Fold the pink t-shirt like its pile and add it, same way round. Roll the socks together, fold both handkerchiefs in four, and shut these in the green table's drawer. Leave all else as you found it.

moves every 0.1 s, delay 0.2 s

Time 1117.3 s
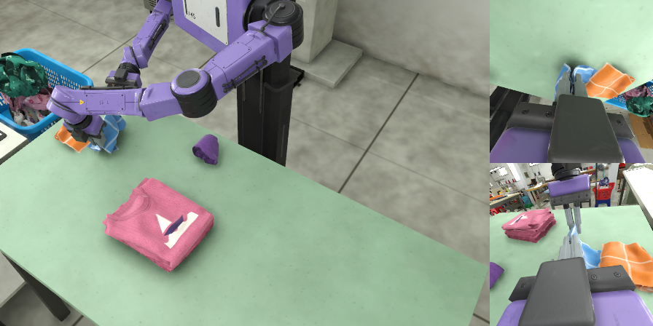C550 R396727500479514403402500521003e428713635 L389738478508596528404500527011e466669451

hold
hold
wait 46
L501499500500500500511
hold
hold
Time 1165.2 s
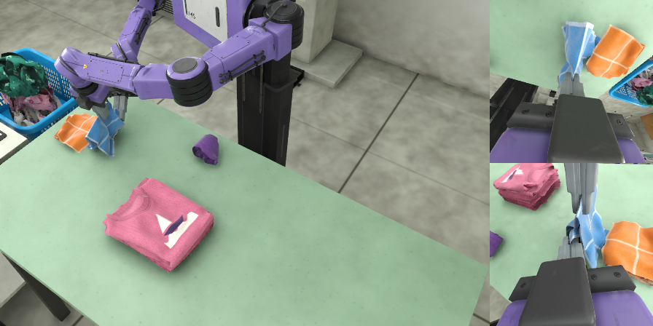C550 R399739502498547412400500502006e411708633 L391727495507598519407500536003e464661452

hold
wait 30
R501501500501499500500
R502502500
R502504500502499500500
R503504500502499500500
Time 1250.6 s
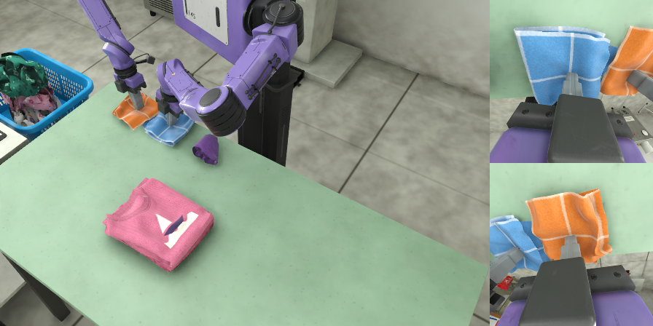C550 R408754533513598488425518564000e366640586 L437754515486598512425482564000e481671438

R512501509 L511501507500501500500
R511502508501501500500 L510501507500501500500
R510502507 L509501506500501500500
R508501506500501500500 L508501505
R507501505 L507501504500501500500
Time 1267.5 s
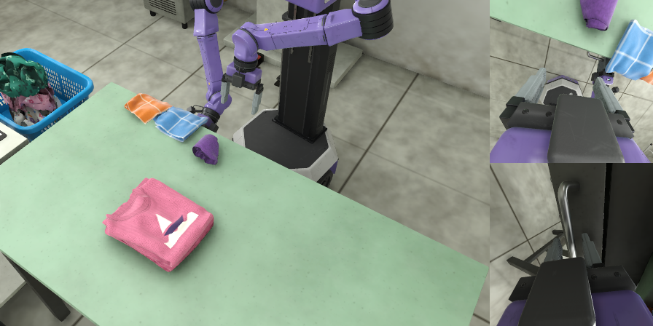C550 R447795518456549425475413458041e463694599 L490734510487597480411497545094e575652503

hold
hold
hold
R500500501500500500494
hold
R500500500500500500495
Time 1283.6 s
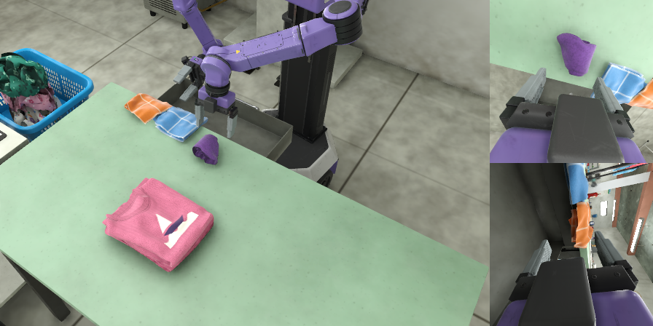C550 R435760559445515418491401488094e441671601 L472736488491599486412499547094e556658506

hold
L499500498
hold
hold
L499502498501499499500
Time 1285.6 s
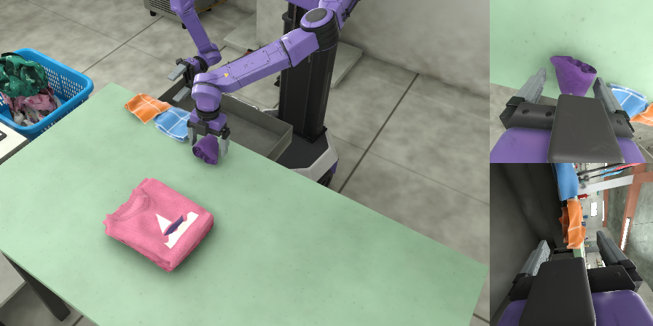C550 R432758558445507417496400494094e440673602 L467750480495600493409499542094e544668513

L500507499
hold
hold
hold
L499500501500500500491
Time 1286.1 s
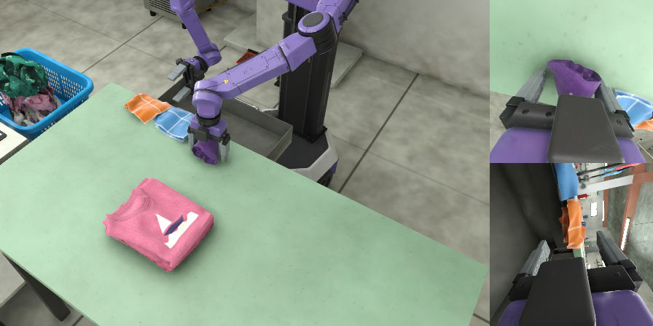C550 R432758558445507417496400494094e440673602 L467754480495600493409499542094e543671513

L499500501500500500482
L498500501
L498500501500500500490
hold
L498500501500500500490
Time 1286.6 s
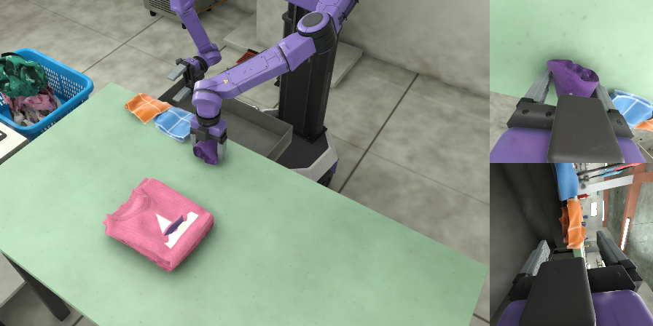C550 R432758558445507417496400494094e440673602 L467754480495600493409499542066e543671514

L498500501500500500490
L498500501500500500492
L498499501
hold
hold
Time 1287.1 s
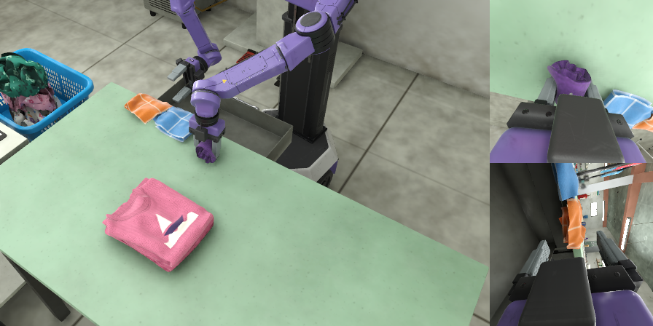C550 R432758558445507417496400494094e440673602 L466754481495600493409499542048e542671514

hold
L500500500500500500490
L499500501500500500490
hold
hold
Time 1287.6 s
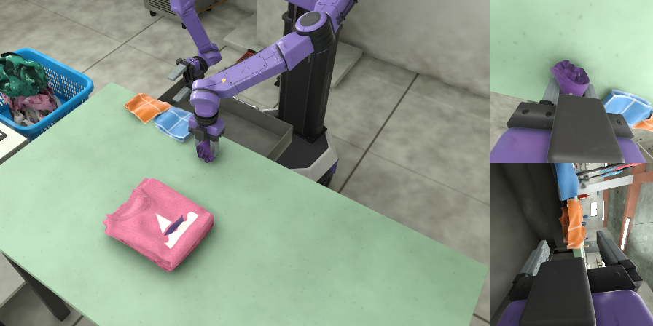C550 R432758558445507417496400494094e440673602 L465754481495600493409499542038e542671515

hold
L500500500500500500496
hold
hold
hold
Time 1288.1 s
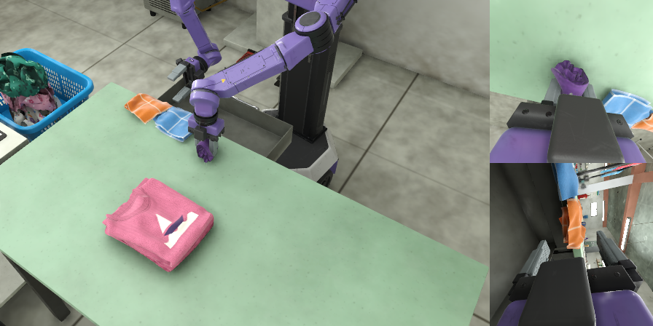C550 R432758558445507417496400494094e440673602 L465754481495600493409499542035e541671515

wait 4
L501497500
L501493501
L502489501
L503487502
L503484502
L503483502
L503483502
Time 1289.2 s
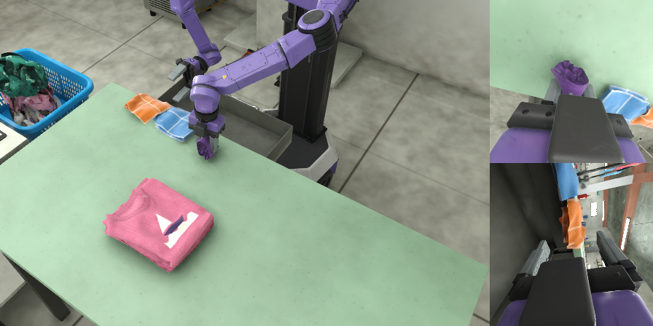C550 R432758558445507417496400494094e440673602 L466749482495600493409499542034e544668512

L503483502e508492495
L503483502e508494495
L503484503
L503486502
L502490502
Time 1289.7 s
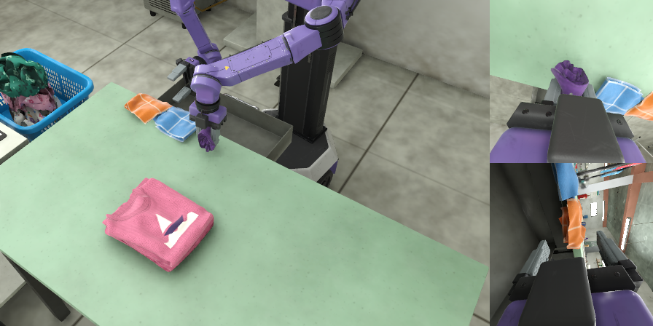C550 R432758558445507417496400494094e440673602 L467742483495600493409499542034e548664510

L501494501
L500497500
hold
hold
hold
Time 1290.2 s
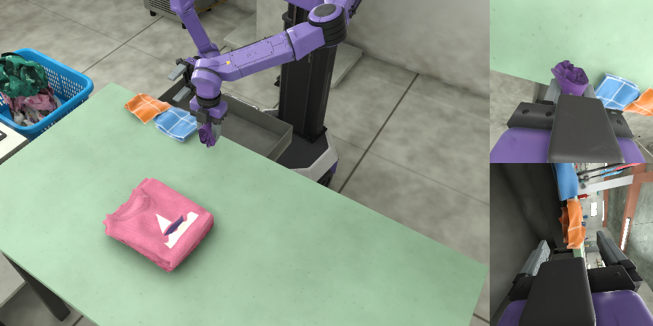C550 R432758558445507417496400494094e440673602 L468739483495600493409499542034e549662509

L505500507
L510500513
L516500519500501500500
L518500522
L520500525500502499500e523494493
L521500527501502499500e523497493
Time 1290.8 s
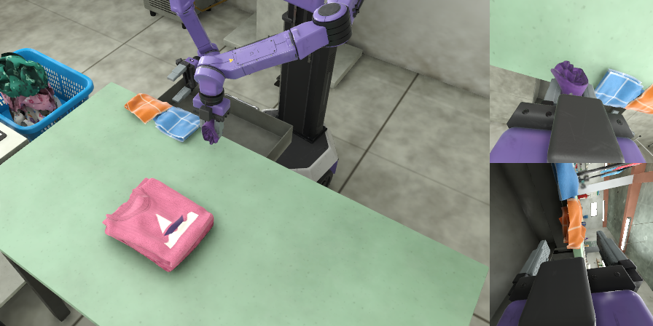C550 R432758558445507417496400494094e440673602 L472739488495600492410499543034e555660507

L522500528501502499500
L523501528501502499500
L524499528500502499500
Re500500501 L524500527500502499500e521496496
R500500501 L523500526501502499500
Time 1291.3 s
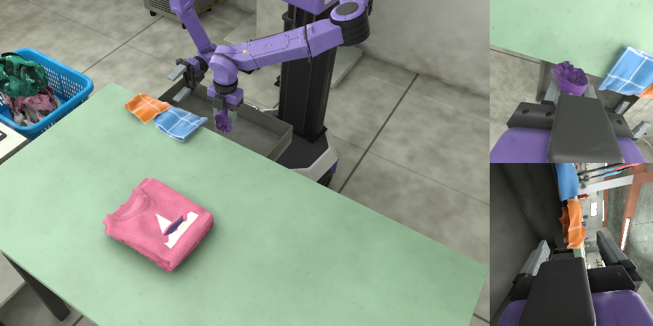C550 R432758558445507417496400494094e440673602 L481739499496600493411499545034e565657504

L521501524501503499500
L519501522501503499500
L517502519501503499500
L516504516502502499500
L515508514503503498500e510506500
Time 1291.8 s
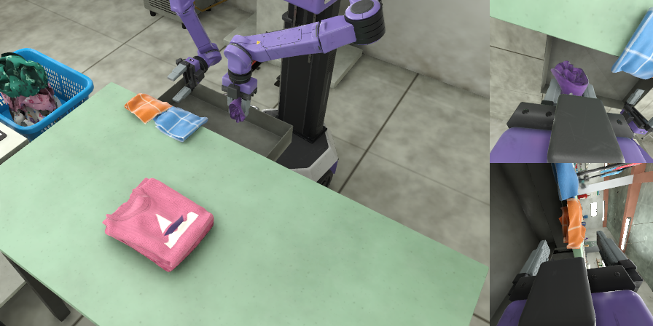C550 R432758558445507417496400494094e440673602 L491739510496600493413500549034e572656503

L514514512503503498500
L513519511504504497500
L511523509
L508524506503502498500
L506525504
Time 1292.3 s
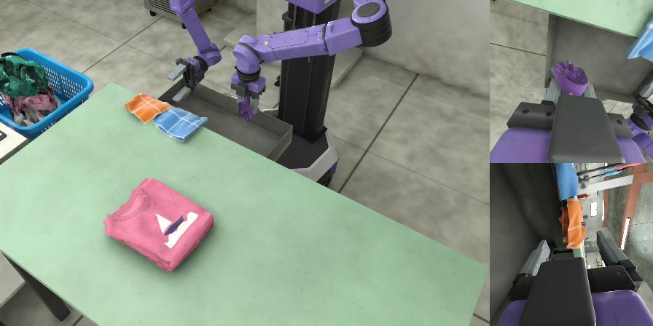C550 R432758558445507417496400494094e440673602 L498745516499600498415500553034e575659503

L504525502
L504526501e497516502
L503528500
L503530500
L503530500
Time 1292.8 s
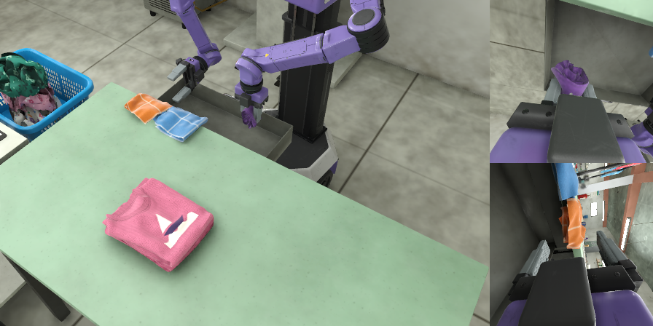C550 R432758558445507417496400494094e440673602 L500757518500600500416500554034e574665503

L502530500
L502529500
L502528500e496517504
L502526501
L501522500
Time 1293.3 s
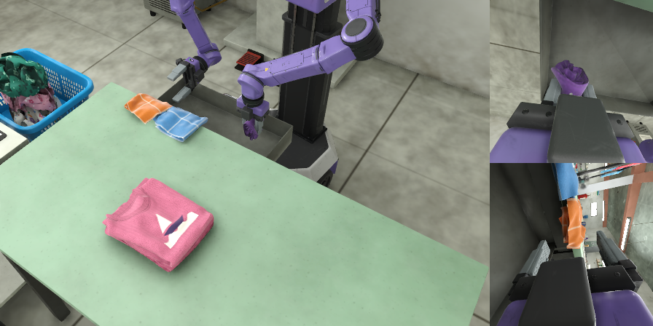C550 R432758558445507417496400494094e440673602 L501770518500600500416500554034e571671505

L501518500
L500511500
hold
L500501500
hold
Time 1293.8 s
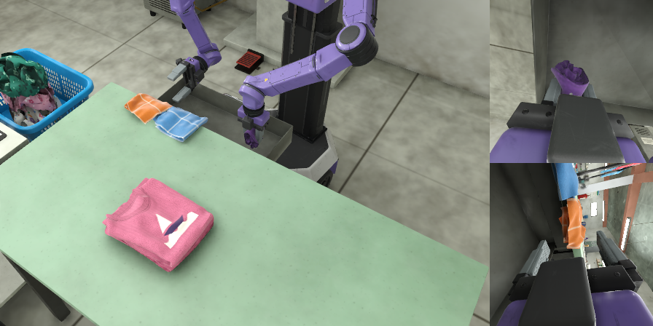C550 R432758558445507417496400494094e440673602 L502779518500600500416500554034e569675506

hold
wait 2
L501504500
L502510499
L502516499
L502518498
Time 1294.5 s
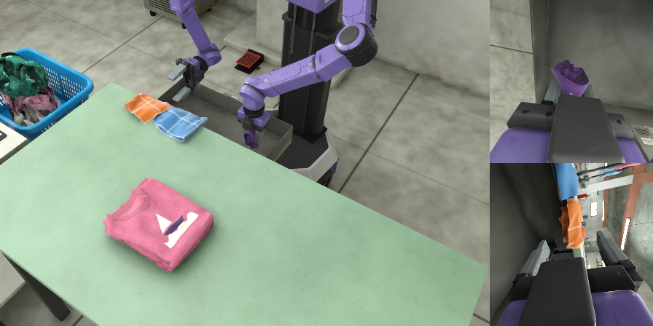C550 R432758558445507417496400494094e440673602 L502780517500600500416500554034e569676506

L502519499
L502520499e498513505
L502519499
L501517500
L499514501
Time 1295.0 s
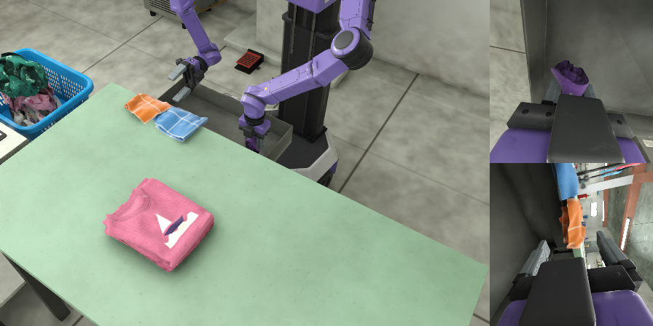C550 R432758558445507417496400494094e440673602 L503789517500600500416500554034e567681508

L498513502
L496511502
L494511503
L493510505
L493509505
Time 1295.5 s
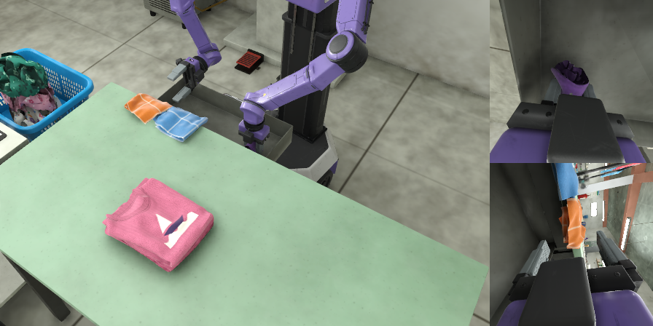C550 R432758558445507417496400494094e440673602 L502795518500600500416500554034e564684510

L493508505
L493507504
L493506504
L493506504
L493505505
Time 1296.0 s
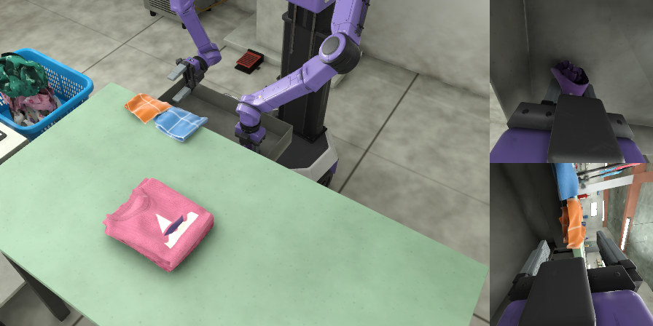C550 R432758558445507417496400494094e440673602 L498799520500600500416500554034e560687513

L493505505
L493504504e496507505
L494504504
L495504504
L495503503
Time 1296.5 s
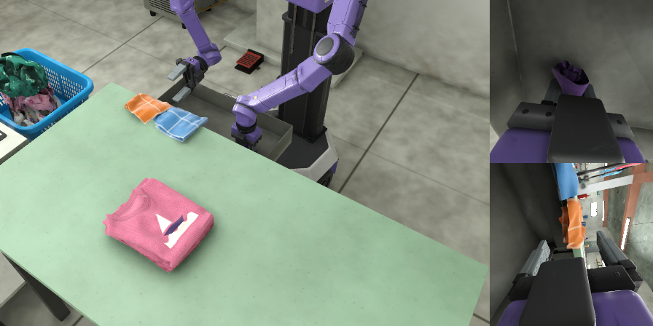C550 R432758558445507417496400494094e440673602 L495801522500600500416500554034e557690515

hold
hold
hold
hold
L500501501
L500499501
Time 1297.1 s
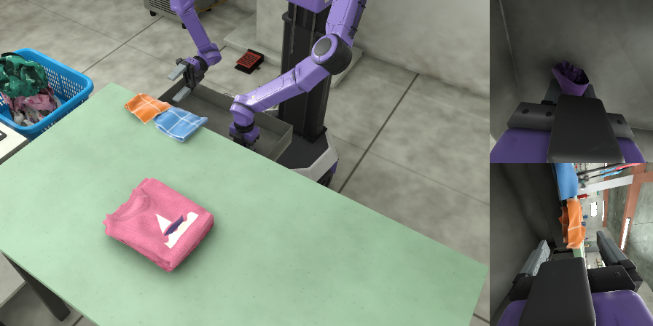C550 R432758558445507417496400494094e440673602 L494801522500600499416501554035e556690516

L500498500
L500497500501500500507
hold
L501498499500500501505
L502498498500500502500
L503498498501500502506
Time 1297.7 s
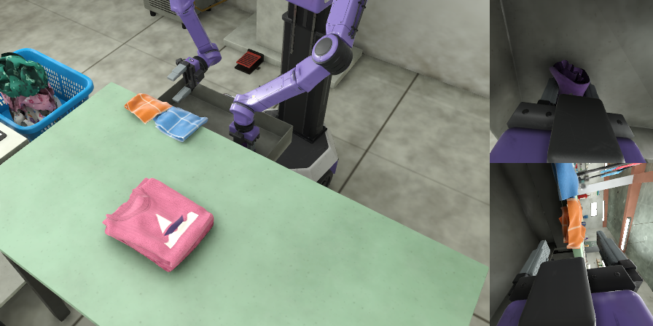C550 R432758558445507417496400494094e440673602 L494800523500600500416500554047e557689515

L504499498502500502500
L504499498502500502506
L505500497502500503500
L505499497502500503505
L505500497502500503500
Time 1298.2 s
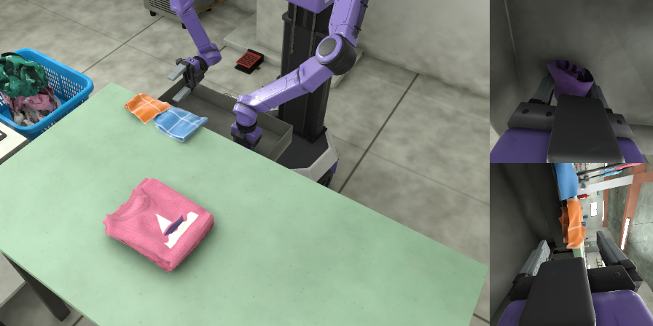C550 R432758558445507417496400494094e440673602 L495800522497600502416496554059e560688513

L504499498502500503506
L504500497
L504499498501500502506
hold
L502499499501500501505
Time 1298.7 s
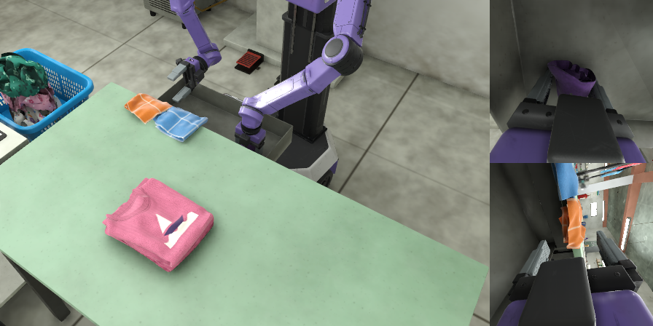C550 R432758558445507417496400494094e440673602 L497799520493600505416491554076e564688512

hold
L500500500500500501506
hold
L500499501500500500505
hold
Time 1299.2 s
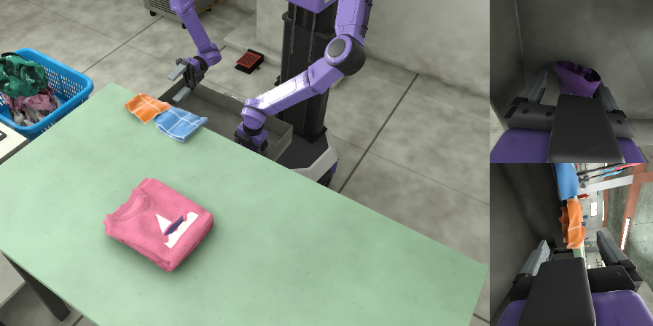C550 R432758558445507417496400494094e440673602 L498799520491599505416490554087e565688512

L499499500
hold
hold
hold
hold
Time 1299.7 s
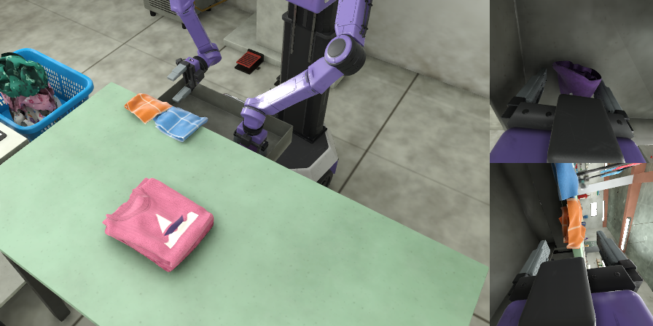C550 R432758558445507417496400494094e440673602 L498799520491599505416490554092e565688512

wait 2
L499498501
L499495501
L498491501
L498488501
L498486501e505495496
L498485501
L499483501
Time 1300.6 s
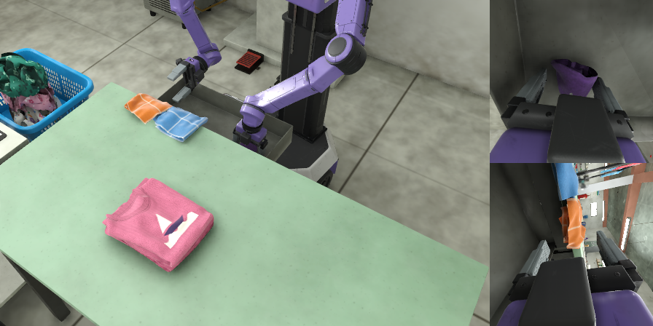C550 R432758558445507417496400494094e440673602 L497796520491599505417490554092e565685511

L499480501499500499500
L499477501498500497500
L500474501498500496500
L499472500498500496500
L500473500498500495500e500486496
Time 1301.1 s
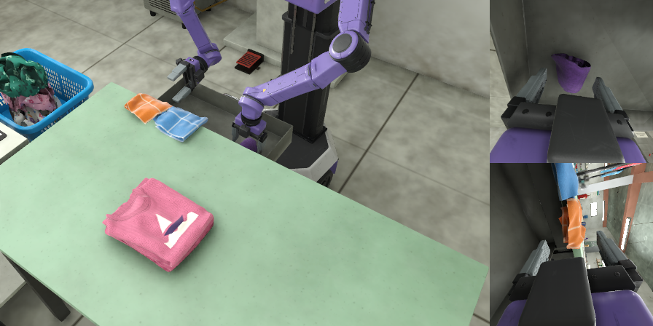C550 R432758558445507417496400494094e440673602 L497787521493600504416492554092e566680508

L500476500497500495500
L500480500498500496500
L500487500
L500494500
hold
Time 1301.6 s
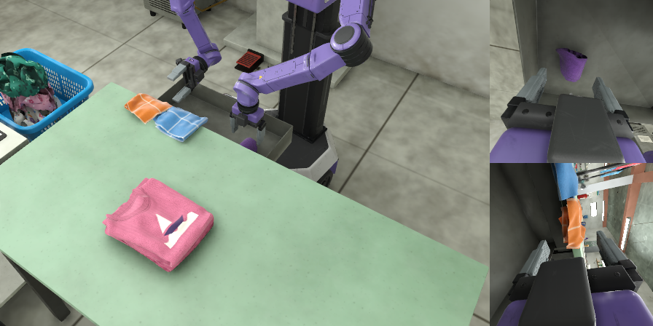C550 R432758558445507417496400494094e440673602 L497776521499600500416499554092e566674506

hold
L500499501499504499500
L499497501498507499500
L499496502497511500500
L498496502497512500500
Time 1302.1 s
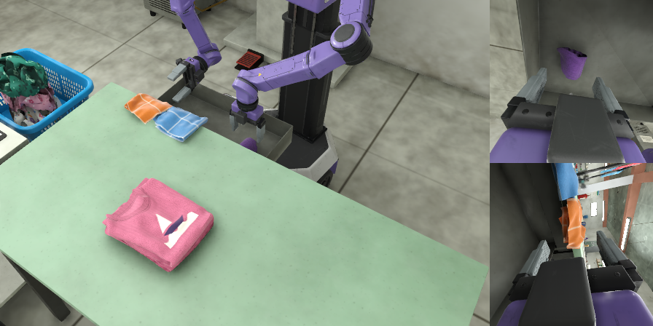C550 R432758558445507417496400494094e440673602 L497775521500600499418501557092e565674506

L499496502496513500500
L498495501496514500500e498499500
L498494502496516499500e499500500
L498494502496517499500e498499500
L497494502495517500500
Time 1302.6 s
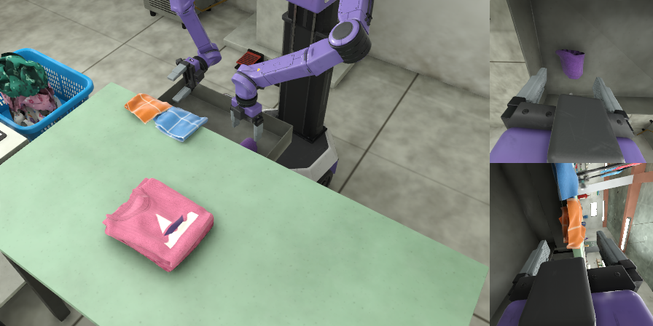C550 R432758558445507417496400494094e440673602 L496773522500600494432505573092e565673506

L497494502494518500500
L497494503494519500500
L498494503494520499500
L497494503494520499500
L497494503493521499500e498498500
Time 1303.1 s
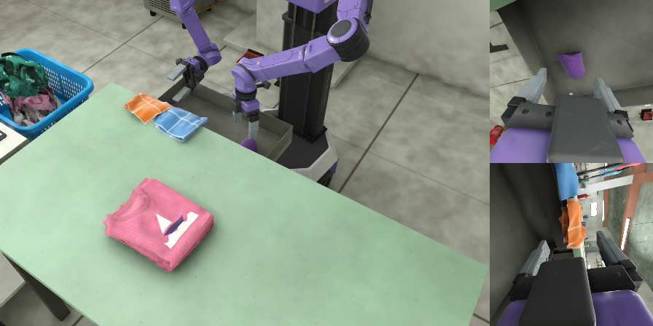C550 R432758558445507417496400494094e440673602 L495770523497599486456512589092e563671506

L497494503493521500500
L497493503493521500500
L496493503493521500500
L496493503493521500500
L496493503492521500500e498497500
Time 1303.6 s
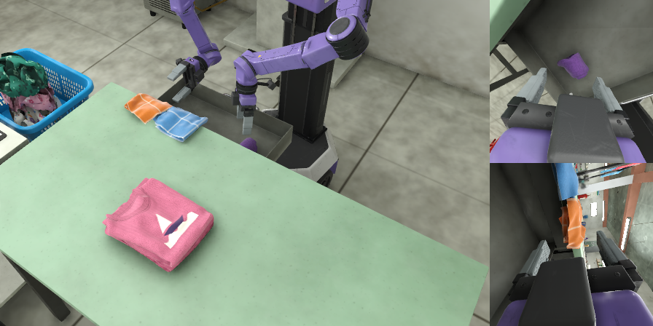C550 R432758558445507417496400494094e440673602 L493767524492597477487522597092e562669506

L496494503492521500500e499498500
L496493503492521500500e499498500
L496493503492520500500e498496500
L496494503492519500500e500496499
L495494504492518500500
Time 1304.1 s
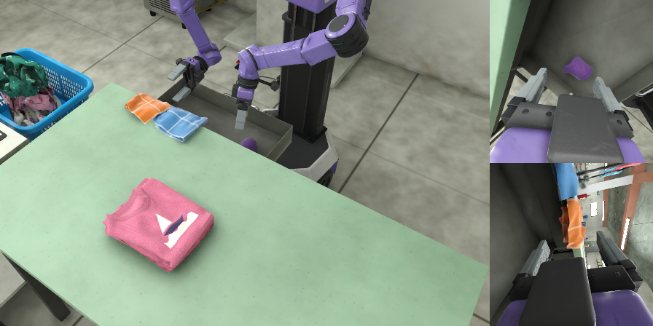C550 R432758558445507417496400494094e440673602 L491764525483594469519534592092e561667506

L495494504493517501500
L495494503493516501500
L496495503493515501500
L496495503492514501500
L495496504493513502500
